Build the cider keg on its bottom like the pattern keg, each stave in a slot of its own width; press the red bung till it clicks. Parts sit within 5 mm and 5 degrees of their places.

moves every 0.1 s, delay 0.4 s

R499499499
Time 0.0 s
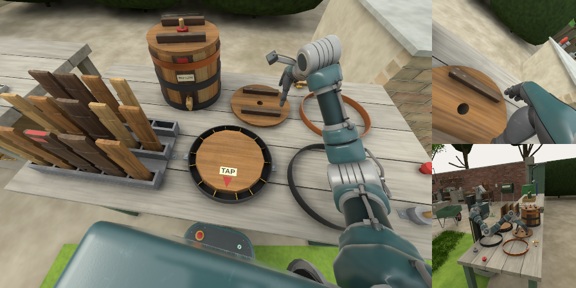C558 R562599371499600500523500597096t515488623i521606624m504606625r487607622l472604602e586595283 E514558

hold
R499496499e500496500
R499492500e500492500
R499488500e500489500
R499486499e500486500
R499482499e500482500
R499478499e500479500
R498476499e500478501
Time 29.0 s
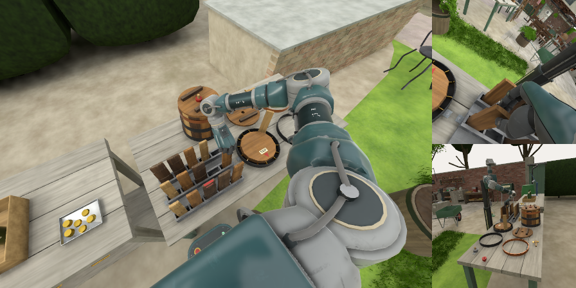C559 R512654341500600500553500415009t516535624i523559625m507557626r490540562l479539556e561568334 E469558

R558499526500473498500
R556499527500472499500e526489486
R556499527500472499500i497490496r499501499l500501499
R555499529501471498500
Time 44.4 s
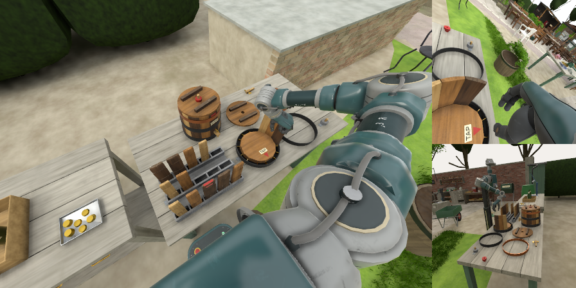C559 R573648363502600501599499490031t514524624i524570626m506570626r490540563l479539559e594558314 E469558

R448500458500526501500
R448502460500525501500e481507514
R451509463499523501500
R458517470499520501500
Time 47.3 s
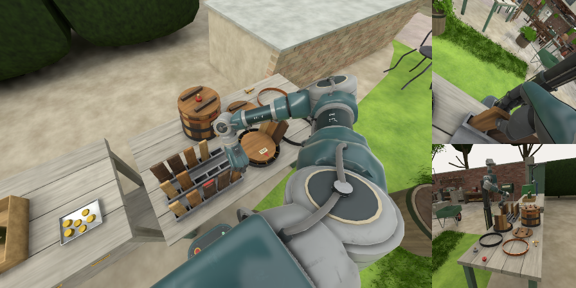C559 R524659321500600500553500415009t515534624i524557625m506557625r490540563l479539557e574569328 E469558

R507473503500498500500r500501497l500501498
R517480508500495500500
R531488516500490499500
R543495523499486499500r499501499l500501498
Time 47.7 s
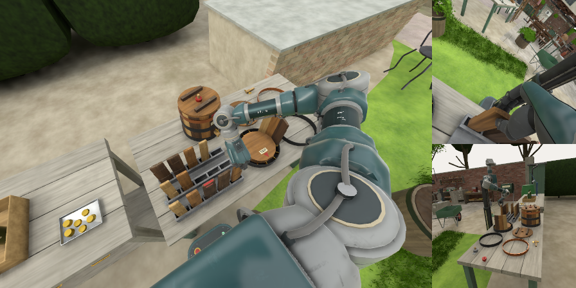C559 R524648321500600500553500415009t515533624i525556625m506557625r490540560l479540554e577566327 E469558

R550499527499484499500
R551500528500483499500
R551499529501483499500r500501499
R551499529500483499500
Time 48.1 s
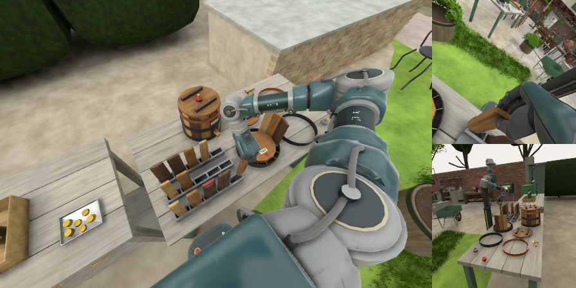C558 R531642325500600500559500420009t515533624i525556625m506557626r490541558l479541553e584562323 E469558

R551499530500483498500
R550499531501482498500
R547502531501482499500
R544505530501483499500
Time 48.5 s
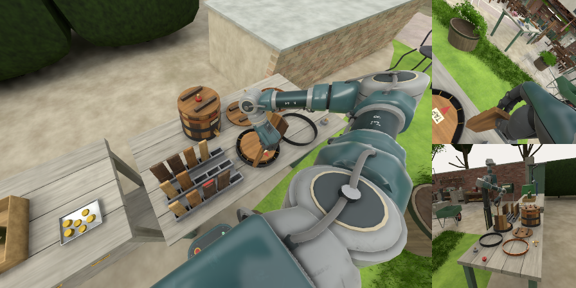C559 R555642339500600499578499438009t515533624i525556625m506557626r490542556l478541551e592559316 E469558

R539510528501485499500
R532513525501486499500
R525514521500488499500
R519511517501490499500
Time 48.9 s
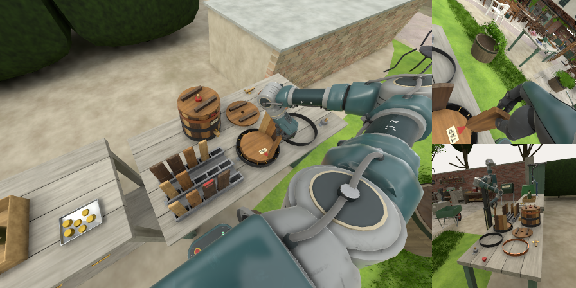C558 R575642353501600499591498459009t515533624i525556625m506557626r490542556l478541551e598556310 E469558

R514508513501492499500
R510505508501494500500
R505503504
hold
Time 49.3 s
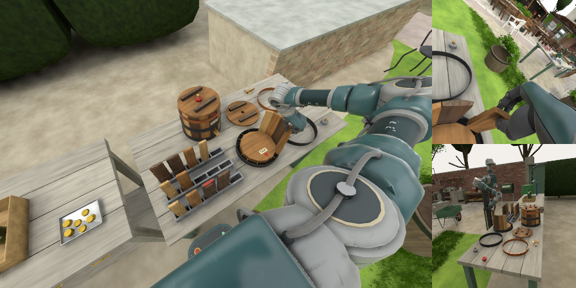C559 R588648363502600499597498477009t515533624i525556625m506557626r490542556l478541551e599557309 E469558

hold
hold
R500499504499501500500t504524491m499488494r500501499
R500501509498503501500
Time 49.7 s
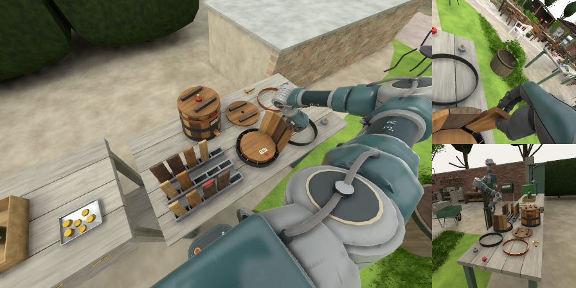C559 R591650367502600500599498483009t515533624i525556625m506557626r490542556l478541551e598557309 E469558

R495505509
R492508505
R495511500
R500513497
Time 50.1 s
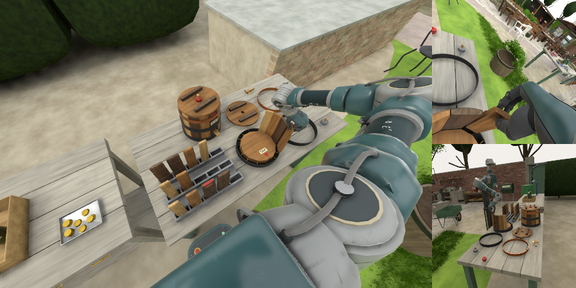C558 R592650368502600500598498483009t515533624i525556625m506557626r490542556l478541551e598558310 E469558

R502514497
R501512497
R500507498
R499502498
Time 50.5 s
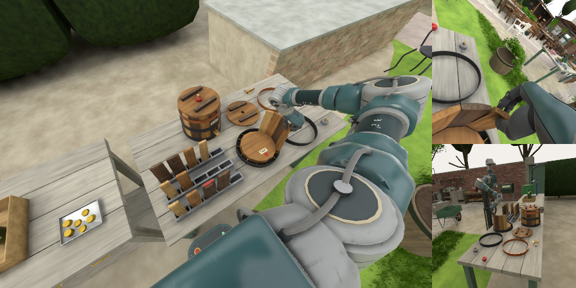C559 R590654370501600498598498481009t516533624i525556625m506557625r490543556l478541551e594560313 E469558

R499500498
hold
hold
Rt503518494i497490496m500491496
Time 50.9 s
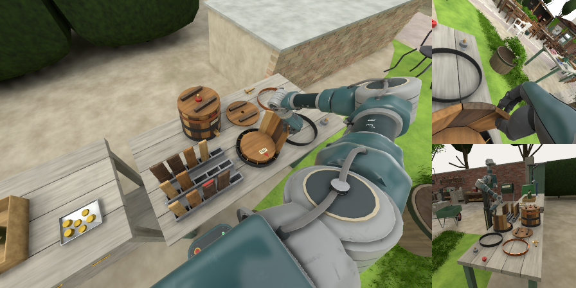C559 R590659370501600499598498481009t516533624i525556625m506557625r490543556l478541551e593562315 E469558

R500499499t501506499i499497499m500497499
R500498499t500499500i500501500m500501500
Rt500499500
R499497498t500499500i500502500m500502500
R499494498t500498500i500502500m500502500
R497481498500501500500t500495500i500507500m500507500r500499501l500499501
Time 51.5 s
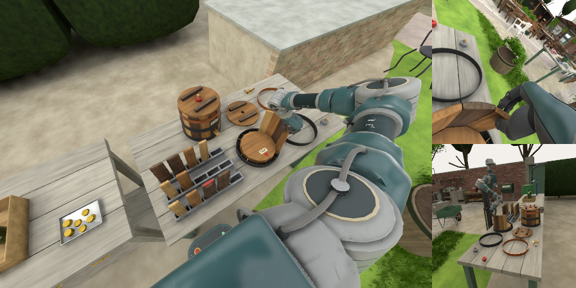C558 R590659370501600499598498481010t516532625i525557626m506557626r490543556l478541551e593562315 E469558

R492469497500502500500t500491500i500511500m500511500r500499502l501498503
R472472492500506500500t500494500i499510500r500499505l500498505
R450485488500511500500t500497500r500499504
R436495487500514500500i499502500r500499507l500500502
